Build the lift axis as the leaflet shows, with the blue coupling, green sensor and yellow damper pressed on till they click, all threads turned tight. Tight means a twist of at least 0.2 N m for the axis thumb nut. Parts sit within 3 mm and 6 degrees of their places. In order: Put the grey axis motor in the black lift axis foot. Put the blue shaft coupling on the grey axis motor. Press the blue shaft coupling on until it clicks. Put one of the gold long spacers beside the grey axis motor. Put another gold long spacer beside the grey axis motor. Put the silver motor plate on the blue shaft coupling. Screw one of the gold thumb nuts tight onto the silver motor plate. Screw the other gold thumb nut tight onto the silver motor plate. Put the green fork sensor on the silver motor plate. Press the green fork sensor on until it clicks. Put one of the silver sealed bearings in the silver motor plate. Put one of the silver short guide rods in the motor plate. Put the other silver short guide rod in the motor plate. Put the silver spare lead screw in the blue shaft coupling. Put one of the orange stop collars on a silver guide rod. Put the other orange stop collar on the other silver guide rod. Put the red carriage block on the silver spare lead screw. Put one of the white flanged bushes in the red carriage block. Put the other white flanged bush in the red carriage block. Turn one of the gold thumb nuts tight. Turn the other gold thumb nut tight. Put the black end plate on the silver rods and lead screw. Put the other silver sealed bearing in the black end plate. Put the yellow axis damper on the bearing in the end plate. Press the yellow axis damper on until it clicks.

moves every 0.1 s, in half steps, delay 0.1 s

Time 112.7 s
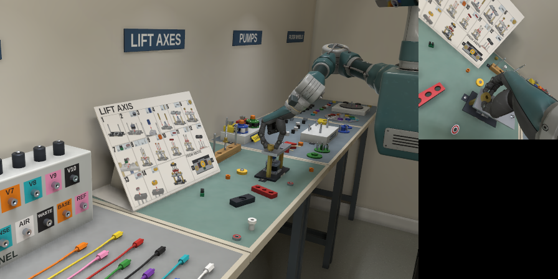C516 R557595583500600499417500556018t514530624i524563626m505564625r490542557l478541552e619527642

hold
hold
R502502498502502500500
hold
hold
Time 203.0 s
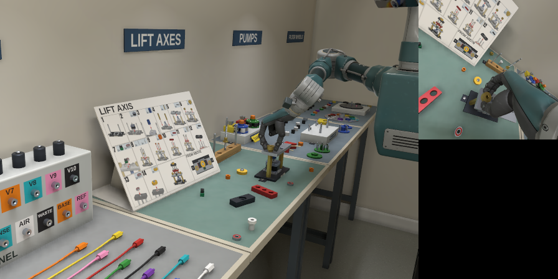C516 R557596583500600500420500561021t515528624i524565625m506565625r490543555l478542551e615531640

Rt500498500i500503500m500502500
Rt500495500i500505500m500505500r500499502l500499501
Rm500504500r500498504l500498504
R503500497r500496505l501497504
Rt500499500r500498506l501498505
Rl500500503
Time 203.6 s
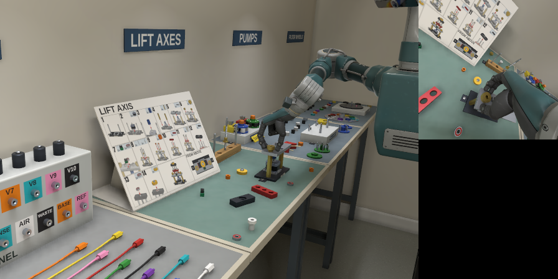C516 R557596583500600500420500561032t515523624i524570625m507570625r490541559l478540554e615531640

Rl500500503
Rr500500502
Rr500500502l501500502
Rr500500502
R500498498500490500500r500500502
R500494498500448500500l500500501
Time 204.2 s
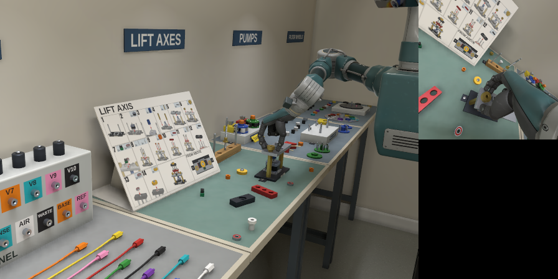C516 R557596583500600500420500561032t515523624i524571625m507570625r490540565l479539559e615531640

R500490498498408500500
R502490500498394502500e607496537
R502494500500398502500e589486525
R498500498499424504500
R497506495500462502500t500501500
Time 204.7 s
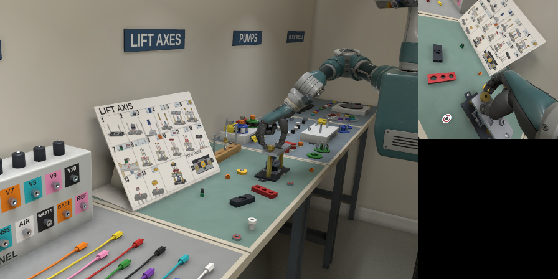C516 R558595584501600501401501488032t515523624i524571625m507570625r490540566l479539560e635529648

R499508496t500506500i500495500m500495500
R501504496
Rt500505500i500495500m500495500
Rt500505500i500495500m500495500
Rt500505500i500495500m500495500
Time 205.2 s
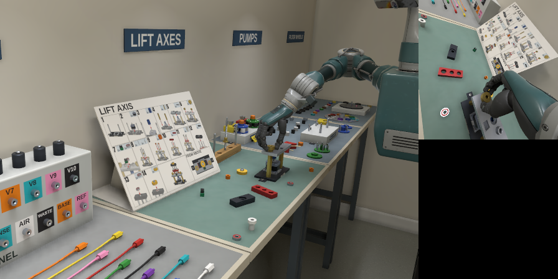C516 R557596583500600501402501479022t515528625i524566625m507565625r490540566l479539560e636530648

Rt500501500i500499500m500499500
Rt501512496i499495498m499495497r500500498l500500499
Rt503523491i498490496m499490495r500500497l500500497
Rt503528488i498487495m499487494l501500497
Rt503526490r500500497
Rt503526490i498486496m500487495r500500497l501501498
